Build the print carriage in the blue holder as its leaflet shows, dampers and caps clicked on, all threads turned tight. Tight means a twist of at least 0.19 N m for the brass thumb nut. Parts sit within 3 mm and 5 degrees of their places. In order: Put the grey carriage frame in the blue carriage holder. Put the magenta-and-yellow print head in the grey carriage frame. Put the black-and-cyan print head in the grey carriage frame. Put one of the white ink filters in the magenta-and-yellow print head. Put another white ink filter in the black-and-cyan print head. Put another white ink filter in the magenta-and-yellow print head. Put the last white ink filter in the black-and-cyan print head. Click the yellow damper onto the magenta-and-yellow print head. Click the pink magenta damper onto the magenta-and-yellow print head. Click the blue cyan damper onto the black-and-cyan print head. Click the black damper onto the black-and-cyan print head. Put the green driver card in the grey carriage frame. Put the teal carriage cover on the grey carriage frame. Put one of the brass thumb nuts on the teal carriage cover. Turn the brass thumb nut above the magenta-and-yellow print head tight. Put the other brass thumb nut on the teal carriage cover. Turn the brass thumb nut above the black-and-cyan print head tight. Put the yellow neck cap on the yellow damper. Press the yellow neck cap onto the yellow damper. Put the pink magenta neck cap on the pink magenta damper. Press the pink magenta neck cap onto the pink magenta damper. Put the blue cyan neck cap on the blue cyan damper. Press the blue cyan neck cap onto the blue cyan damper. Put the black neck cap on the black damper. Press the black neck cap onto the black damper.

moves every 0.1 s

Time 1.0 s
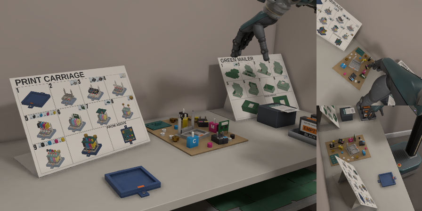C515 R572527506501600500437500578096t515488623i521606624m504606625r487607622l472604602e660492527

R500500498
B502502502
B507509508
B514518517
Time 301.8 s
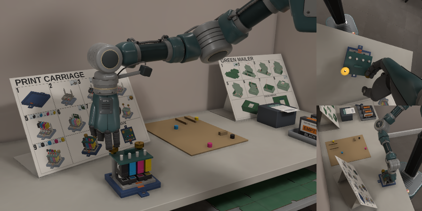C515 R471577460502580560498560420029t515523624i523567625m506568624r490540566l479539559e539516487

R504503499501557500500i501506501m500506502
R504503498501557500500i501507501e502508494
R504504498501557500500e504508496
R504504498501557500500i501507501m500506502
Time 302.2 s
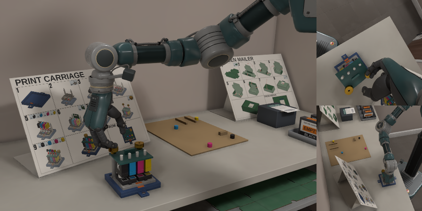C515 R473577459545580539439560447030t515523624i523568625m506568624r490540566l479539559e540519484

R504504497500557499500i501508501m500507503
R504504497500557499500
R503504496501557499500
R503504496501557499500
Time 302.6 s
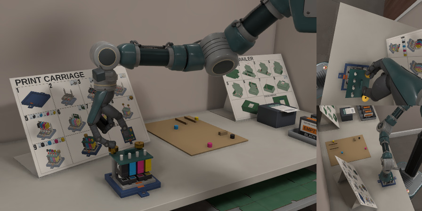C515 R474577456559581494420559508031t515523624i524569625m506569625r490540566l479539559e544524482

R502505496500557499500m501507502e513513495
R502505496500557499500i501507501e512509500
R501505496500557499500i501507502e512511497
R501505496500557499500e513514492
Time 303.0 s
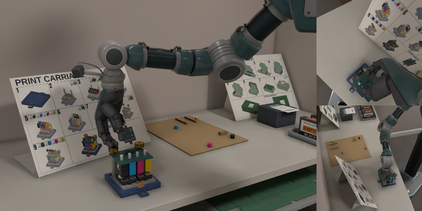C515 R473577454535581452451559564031t515523624i524569625m506569625r490540566l479539559e549529481

R501505496499557499500e512512493
R500505497499557499500i501508501e510508496
R500506497499557499500e508507496
R500506498499557499500e506507495
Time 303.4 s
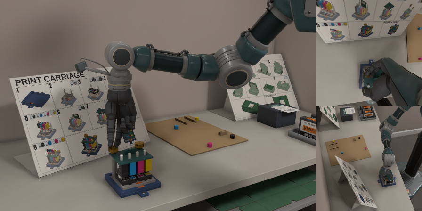C515 R470577453488580441514560579031t515523624i524569626m506570625r490540566l479539559e554532479

R500506498499557499500e504505495
R500506499499557499500e503508488
R500506499500553500500e503511480
R500506498500534500500
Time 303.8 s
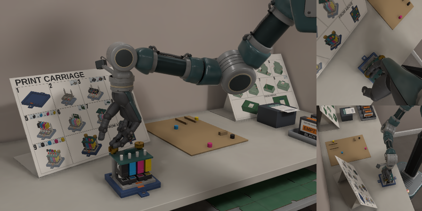C515 R468577455450580467566560545031t515523624i524569626m506570625r490540566l479539559e554535475

R501506498499514500500
hold
Ri501509500
R501504498
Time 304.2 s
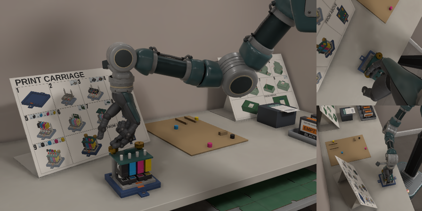C515 R468577455446580473571560536031t515523624i524569625m506569625r490540566l479539559e555536473

R501499497i501509501m500507503
R501494497500496500500
R502495497500477500500m500506502
R503497498500457500500
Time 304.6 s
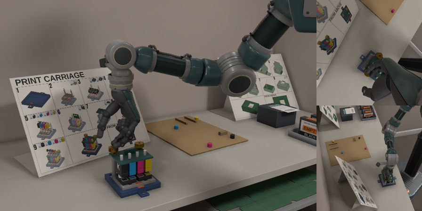C515 R468576454450580466566560545038t515523624i525577626m507576628r490540566l479539559e554535475

R503499499500446500500i499499500m500496498e495483527
R502499498500444500500i499495499m500494497
R502500498500444500500i499493499
R503499497500444500500
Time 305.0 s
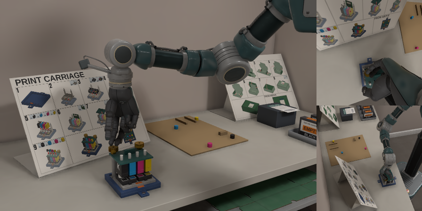C515 R471576453490580441513560579033t515523624i524573625m507571625r490540566l479539559e552528485

R503499499500444500500i500497500m500499500e488480515
R503499499500444500500
R503500501500444500500
R502500500500443500500
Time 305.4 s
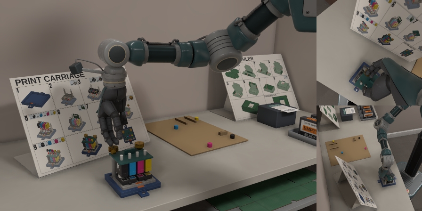C515 R474576454537580452452560564031t515523624i524570625m507570625r490540566l479539559e547521489

R502499500500443500500
R502499500500444500500
R501500501500444500500e486485501
R501500501500444500500
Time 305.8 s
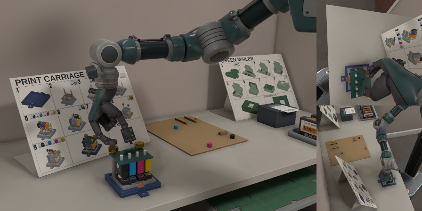C515 R475576456560580495421561507031t515523624i524570625m507570625r490540566l479539559e541515490

R500499501500444501500
R500500501500444500500
R499500500500444500500
R499500500500444500500
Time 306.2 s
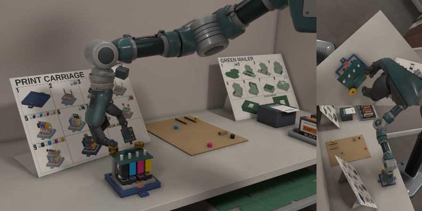C515 R474576459545580540441561447031t515523624i524570625m507570625r490540566l479539559e537511490

R499499500500444500500e494489503
R499499501500444500500
R498500500500444500500
R498500499500444499500
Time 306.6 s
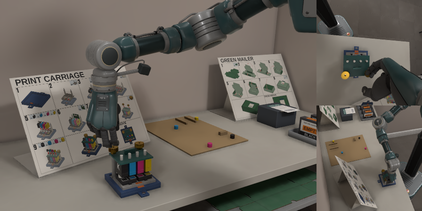C515 R472576460501580560498560420031t515523624i524570625m507570625r490540566l479539559e536507492

R498500498500444499500
R498500498500444500500
R499500497500444500500e502489510
R499499497500444500500
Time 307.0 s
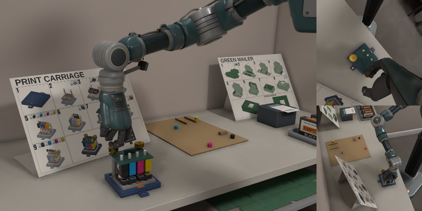C515 R469576459456580542557561445031t515523624i524570625m507570625r490540566l479539559e537503495

R499499497500443499500
R499501497500447499500
R500505497500467500500
R500508498500491500500
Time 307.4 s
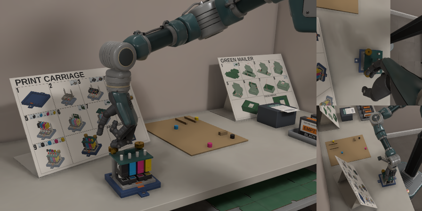C515 R468577457440580504579560494031t515523624i524570625m507570625r490540566l479539559e538500499

R501506499500521500500
R500503500500544500500
R500503501500555500500m500502501e495510489
R501502501500557500500i500504501m500503502
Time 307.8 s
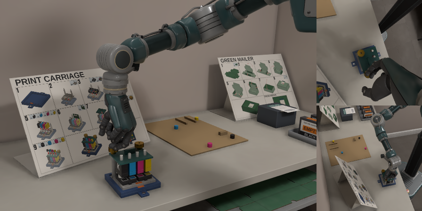C515 R468578458449580532567560457029t515524624i523567625m507567624r490540566l479539559e537503495

R502502501501558500500m500504502
R503503501501558500500i501505501
R503503501501558501500m500504502
R504503500500558501500i501506501m500505502
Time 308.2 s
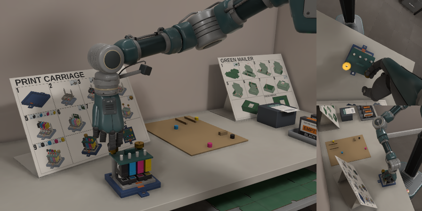C515 R470578460489580559514560421029t515524624i523567625m506568625r490540566l479539559e536507491

R504503500500557500500
R504503499501557500500i501506501m500506502e501506495
R504503498501558500500i501507501
R504503498501558500500m500506502
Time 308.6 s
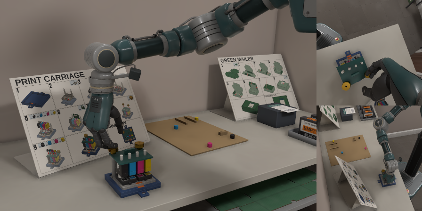C515 R473578459536580548452560436030t515524624i523568625m506568625r490540566l479539559e537510490

R504504498500558499500i501507501m500506502
R504504497500558499500m500506502
R504504497501558499500i501507501
R504504496501557499500m500507502
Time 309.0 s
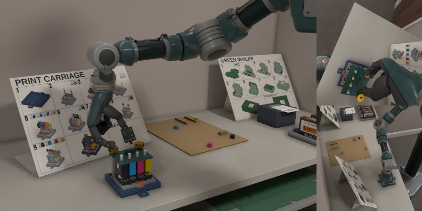C515 R474577457559580506420560492030t515524624i523569625m506569625r490540566l479539559e540515489

R503504496500557499500i502507501e512512501
R502505496500557499500e513512500
R502505496500558499500i502507501e514515498
R501505496500558499500e515517495
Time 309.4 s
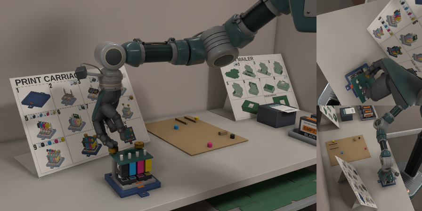C515 R474577454544580460439559553031t515524624i524569625m506569625r490540566l479539559e546519490

R501505496500558499500e514518492
R500505496500557499500m501507501e513518490
R500505497499557499500i501507501
R500505497499558499500
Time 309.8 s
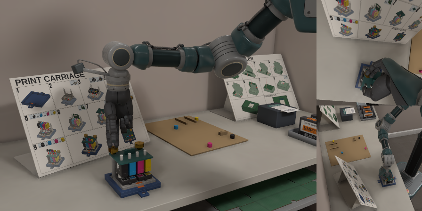C515 R471577453501580440497560580031t515524624i524570625m506570625r490540566l479539559e551527486

R499505498499558499500
R499506498499557499500
R500506499500557500500m500505502e506517476
R500506499500554500500m500505503e504514476
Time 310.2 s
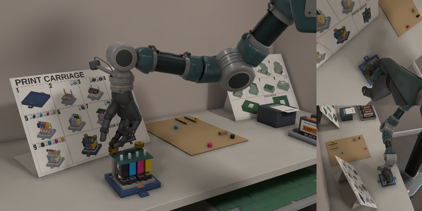C515 R469577454457580458556560557032t515524624i524570625m507571624r490540566l479539559e554534477

R500506499499535500500
R501506499499515499500
Ri500507501
hold
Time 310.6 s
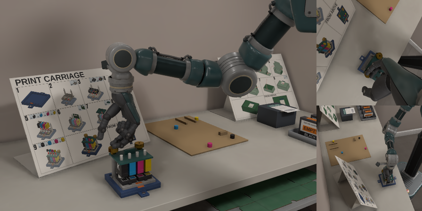C515 R468577455447580473571560537031t515524624i524569625m506569625r490540566l479539559e554536473

R501504498
R501499497
R501495497500497500500
R502495498500478500500
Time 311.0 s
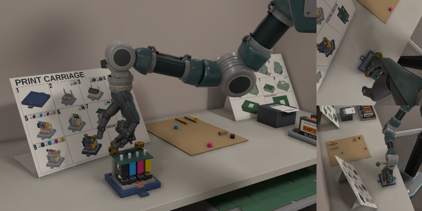C515 R468576454447580472571560538035t515524624i524574626m506573627r490540566l479539559e554536473

R503497498500457500500
R503498498499446500500i500496500m500496499e497483527
R503499498499444500500i500494499m500495498
R502500498500444500500m500495498
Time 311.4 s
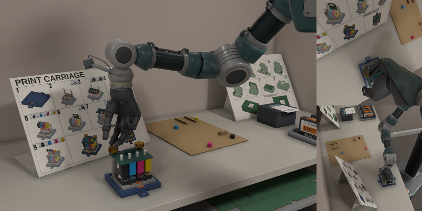C515 R470576453478580444529560574034t515523624i524573626m507572626r490540566l479539559e553530483

R502500498500444500500i500497499
R503499499500444500500
R503499499500444500500e487481513
R503499500500444500500
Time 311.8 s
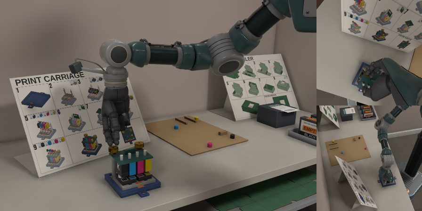C515 R473576453526580446466560572032t515523624i524570625m507570625r490540566l479539559e549523489

R502499501500444500500
R502500500500444500500
R502500500500443500500
R501499501500443500500
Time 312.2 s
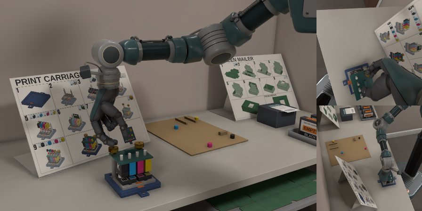C515 R475576455558580482424560524032t515523624i524570625m507570625r490540566l479539559e543516490

R501499501500444500500e487486500
R500500501500444500500
R500500501500444500500
R499500500500444500500
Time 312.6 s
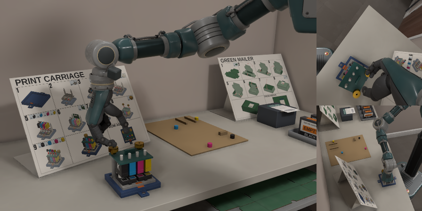C515 R474576458552580530431561460032t515523624i524570625m507570625r490540566l479539559e538511490

R500500500500444500500
R499499500500444500500e495489503
R499499501500444500500
R498500500500444500500
